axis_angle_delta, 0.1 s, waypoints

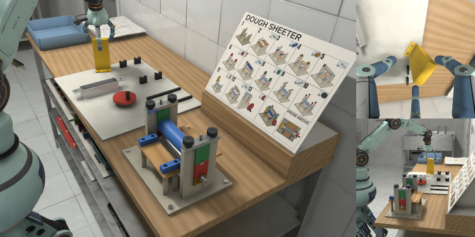R 461 449 158, 7 20 -98, 37 90 21, 91, tips 0 -54 147, 47 27 147, -47 27 147. Base. Camera 16 -847 660, 46 69 -56, 84 -54 2

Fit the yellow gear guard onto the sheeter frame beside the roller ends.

position: 0.0 -0.1 -1.5; rotation: -0.06 -0.81 0.58 0.7; gripper: 9.2; thumb: 0.0 0.0 0.0; index: 0.0 0.0 0.0; middle: 0.0 0.0 0.0
base: 0.0 -0.1 0.0
